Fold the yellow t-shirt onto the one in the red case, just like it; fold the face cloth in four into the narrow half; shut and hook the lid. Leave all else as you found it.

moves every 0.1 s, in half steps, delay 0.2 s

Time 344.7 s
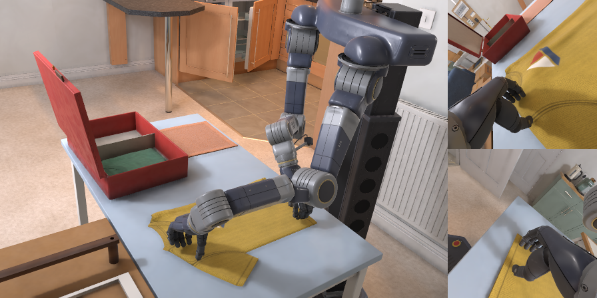C529 R569689507500600501553501415044t515517625i521577625m504577626r487577622l472579609e573662596 L493689457500600500553500415045t515483624i521423625m504424625r488423622l472421609e567646472

hold
R501500503
R501502503 L501500503
R502504501 L501504503
R502506501 L502506501
R502506504 L502504501
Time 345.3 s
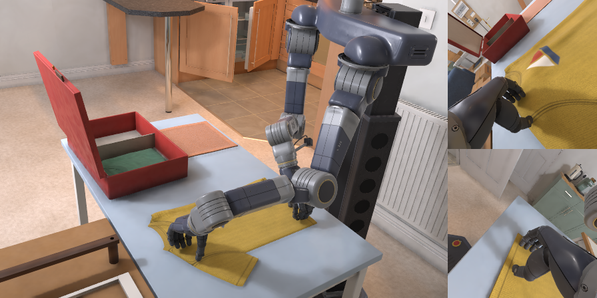C529 R569689507500600501553501415044t515517625i521577625m504577626r487577622l472579609e573662597 L492690457500600500553500415045t515483624i521423625m504424625r488423622l472421609e567646473

R502506504 L501504503
R502504501 L502504504
R501506503 L503506502
L502506501
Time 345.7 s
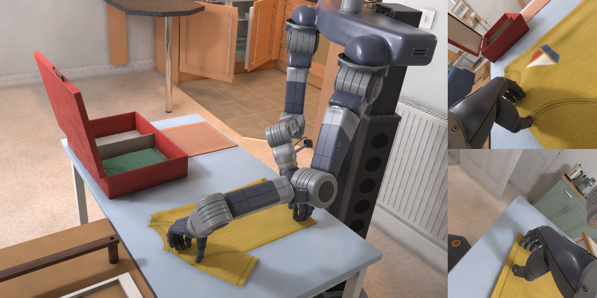C529 R569690507500600501553500415044t515517625i521576625m504577625r487577622l472579609e573662597 L492691457500600500553500415045t515484624i521424625m504424625r488423622l472421609e567646473

hold
R501506503t501500500 Lm500499501
Ri500501500
Lt499499501
Li500499501m500498501
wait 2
Lt499500499
Rt501505500i500496500m500495500r500495500l500495500 L501508503t500493499i500506500m500505500r500505500l500505500
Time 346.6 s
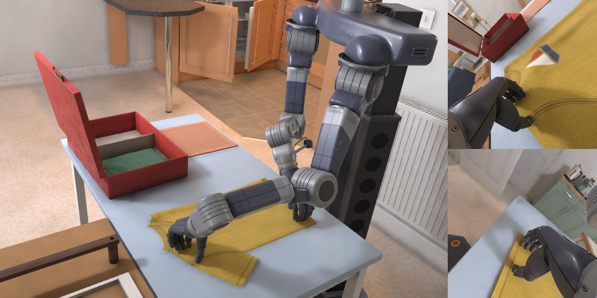C529 R569691507500600500553500415045t515517624i521576625m504577625r487577622l472579609e573662597 L492691457499600500553500415044t515483625i521423626m504423625r488423622l472421609e567646473

R500506504t500505500i500495500 L500508504t500494500
R498506508t500505500m500495500r500495500l500495500 L500506507t500495500i500507500m500505500r500505500l500505500
R497504510t500505500i500495500m500495500r500495500l500495500 L500506507t500496500i500507500m500505500r500505500l500505500
R498506508t500505500i500495500m500495500r500495500l500495500 L500506507t500495500i500507500m500505500r500505500l500505500
R498506508t500504500i500495500m500495500r500495500l500495500 L500506507i500508499m500505500r500505500l500505500
